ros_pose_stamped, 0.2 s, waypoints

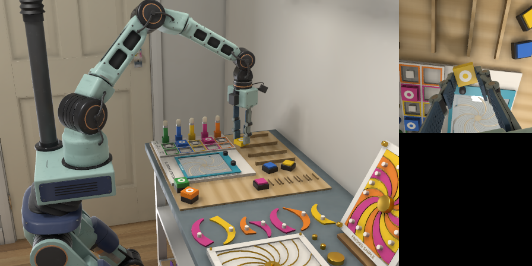R 576 141 94, 1 0 -100, 36 -93 0, 40. Base. Camera -2 -1375 747, 25 90 -37, 96 -27 0
pose: {position: {x: 0.5759, y: 0.1408, z: 0.0935}, orientation: {x: 0.983, y: 0.184, z: 0.005, w: 0.001}}
gripper: {position: 0.0396}
base: {forward: 0.0000, left: 0.0000, turn_left: 0.000}

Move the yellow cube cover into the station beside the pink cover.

pose: {position: {x: 0.5306, y: 0.1866, z: 0.0935}, orientation: {x: 0.992, y: 0.123, z: 0.001, w: -0.001}}
gripper: {position: 0.0367}
